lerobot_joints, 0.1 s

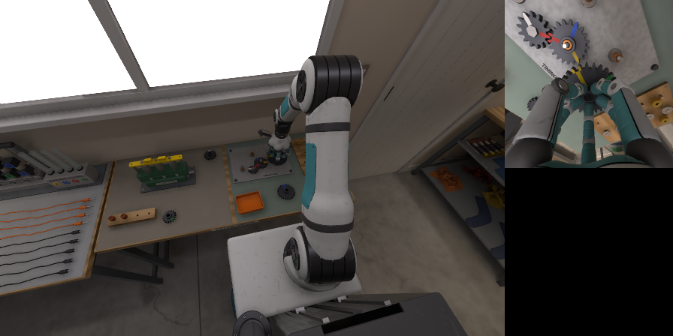R joints 9 39 106 0 35 82, 575 -79 79, 0 -1 -100, 0 -100 1, 21, tips 0 -18 146, 17 -5 146, 11 15 146, -11 15 147, -17 -5 146. Torso joints 772. Base. Head -12 56. Camera 13 172 854, 54 -12 -83, -21 -98 0
{"j1.pos": 8.7, "j2.pos": 38.8, "j3.pos": 105.7, "j4.pos": -0.4, "j5.pos": 35.3, "j6.pos": 81.7, "grip.pos": 13, "thumb_x.pos": 0.0, "thumb_y.pos": -17.9, "thumb_z.pos": 145.5, "index_x.pos": 17.5, "index_y.pos": -5.5, "index_z.pos": 145.9, "middle_x.pos": 11.3, "middle_y.pos": 15.1, "middle_z.pos": 146.5, "ring_x.pos": -11.1, "ring_y.pos": 15.1, "ring_z.pos": 146.6, "little_x.pos": -17.4, "little_y.pos": -5.0, "little_z.pos": 146.3, "t1.pos": 772.1, "forward.pos": 0.0, "left.pos": 0.0, "turn_left.pos": 0.0, "pan.pos": -11.9, "tilt.pos": 56.0}

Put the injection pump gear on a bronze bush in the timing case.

{"j1.pos": 8.9, "j2.pos": 39.1, "j3.pos": 105.8, "j4.pos": 0.4, "j5.pos": 34.9, "j6.pos": 80.3, "grip.pos": 4, "thumb_x.pos": 0.0, "thumb_y.pos": -1.0, "thumb_z.pos": 136.1, "index_x.pos": -6.5, "index_y.pos": 4.5, "index_z.pos": 129.0, "middle_x.pos": -5.8, "middle_y.pos": -7.0, "middle_z.pos": 128.5, "ring_x.pos": 7.3, "ring_y.pos": -5.4, "ring_z.pos": 129.4, "little_x.pos": 6.7, "little_y.pos": 3.8, "little_z.pos": 130.3, "t1.pos": 772.3, "forward.pos": 0.0, "left.pos": 0.0, "turn_left.pos": 0.0, "pan.pos": -12.1, "tilt.pos": 56.1}
